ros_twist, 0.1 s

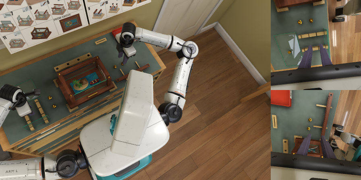R 451 -215 197, -1 0 -100, -100 -8 1, 36. L 385 332 150, 0 0 -100, -100 -7 0, 26. Base. Camera -20 146 1237, 24 -30 -92, -45 -87 17

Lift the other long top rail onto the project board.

right_twist: {linear: {x: 0.082, y: 0.204, z: 0.000}, angular: {x: 0.00, y: 0.00, z: 0.00}}
right_gripper: {position: 0.036}
left_twist: {linear: {x: 0.000, y: 0.000, z: 0.000}, angular: {x: 0.00, y: 0.00, z: 0.00}}
left_gripper: {position: 0.026}
cmd_vel: {linear: {x: 0.000, y: 0.000}, angular: {z: 0.00}}
